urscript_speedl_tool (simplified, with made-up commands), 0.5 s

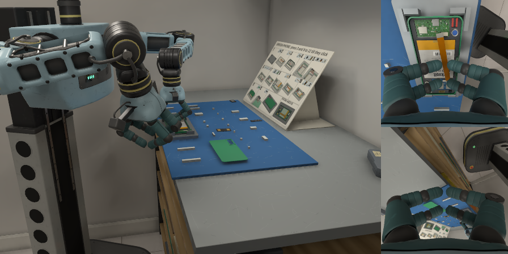R -80 262 637, 15 94 31, -91 0 42, 4, tips 19 -10 109, 19 10 109, -19 9 109, -19 -10 109. L -64 367 1080, 1 100 0, -99 1 -17, 6, tips 19 11 109, 19 -11 109, -19 -11 109, -19 12 109. Base. Camera 401, 0 33 94, 100 1 0

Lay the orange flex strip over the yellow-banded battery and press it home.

right: speedl(in_tool([0.000, 0.000, 0.000, 0.00, 0.00, 0.00]), a=5)
right: rq_move(246)
right: set_thumb([0.000, 0.000, 0.000])
right: set_index([0.000, 0.000, 0.000])
right: set_middle([0.000, 0.000, 0.000])
right: set_ring([0.000, 0.000, 0.000])
left: speedl(in_tool([0.000, 0.004, 0.018, 0.00, 0.00, -0.26]), a=5)
left: rq_move(240)
left: set_thumb([0.000, 0.000, 0.000])
left: set_index([0.000, 0.000, 0.000])
left: set_middle([0.000, 0.000, 0.000])
left: set_ring([0.000, 0.000, 0.000])
set_base([0.000, 0.000, 0.000])
